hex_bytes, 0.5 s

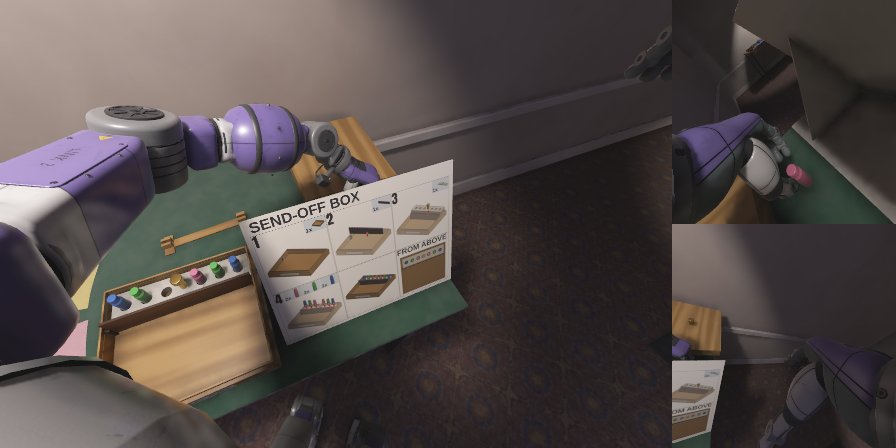R 324 137 251, 0 100 1, 31 -1 95, 96, tips 15 -12 123, 21 106 124, 4 106 125, -13 107 122. L 66 524 437, 0 100 0, -99 0 -14, 33, tips 15 -23 125, 24 -71 125, 7 -70 126, -10 -40 66. Base. Head 18 55. Camera 1392, 0 82 57, 100 0 0

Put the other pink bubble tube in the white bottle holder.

8008008008008008000008008008008008008008008008008008008007F28048EE800800800A8F800800800800800800800800800800800800800800800800800
